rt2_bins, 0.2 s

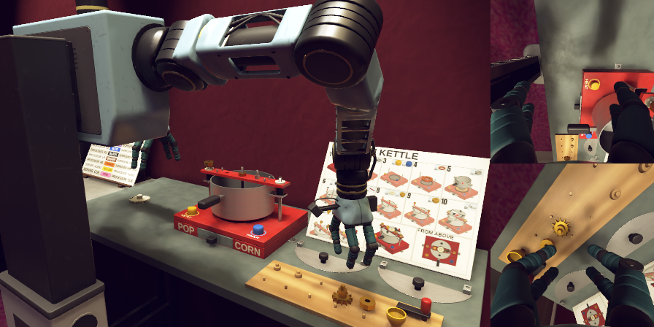R 293 -472 924, 5 -5 -100, 71 70 0, 42, tips 19 -29 131, 19 29 131, -19 28 131, -19 -29 131. L 285 117 1053, 0 0 -100, 100 0 0, 112, tips 19 66 131, 19 -66 131, -19 -66 131, -19 66 131. Base. Camera -400 -687 1301, 79 56 -25, 57 -82 -1

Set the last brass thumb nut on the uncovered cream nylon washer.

0 120 105 121 128 128 128 159 128 128 128 128 128 128 128 128 128 128 128 128 128 128 128 128 128 128 0 128 128 128 128 128 128 128 128 128 128 128 128 128 128 128
